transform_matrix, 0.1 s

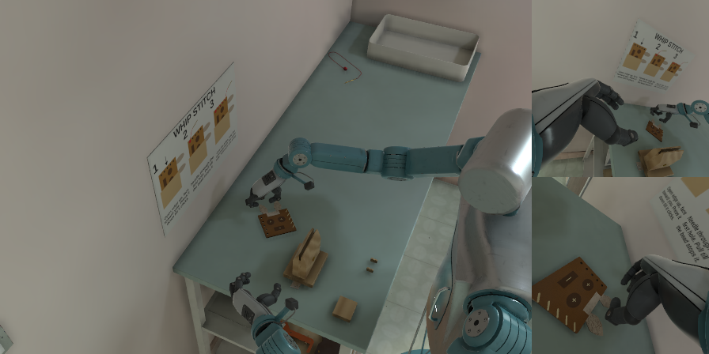R 662 -242 41, 10 -10 -99, 80 60 2, 19, tips 17 23 107, 17 71 108, 7 44 74. L 549 148 232, -6 -90 -43, -100 6 1, 58, tips 15 -10 124, 21 -83 125, 4 -83 125. Base. Camera 333 828 1339, 20 -66 -72, -96 -28 0
right matrix: -0.595 0.797 0.101 0.662 0.791 0.603 -0.105 -0.242 -0.145 0.018 -0.989 0.041; gripper: 0.019; thumb: 0.017 0.023 0.107; index: 0.017 0.071 0.108; middle: 0.007 0.044 0.074
left matrix: -0.017 -0.998 -0.062 0.549 -0.432 0.063 -0.900 0.148 0.902 0.012 -0.432 0.232; gripper: 0.058; thumb: 0.015 -0.010 0.124; index: 0.021 -0.083 0.125; middle: 0.004 -0.083 0.125
base: 0.000 0.000 0.000

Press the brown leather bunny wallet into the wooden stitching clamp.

right matrix: -0.573 0.819 0.031 0.663 0.818 0.574 -0.028 -0.246 -0.040 0.009 -0.999 0.027
left matrix: -0.017 -0.998 -0.062 0.549 -0.431 0.064 -0.900 0.148 0.902 0.012 -0.431 0.232; index: 0.021 -0.084 0.125
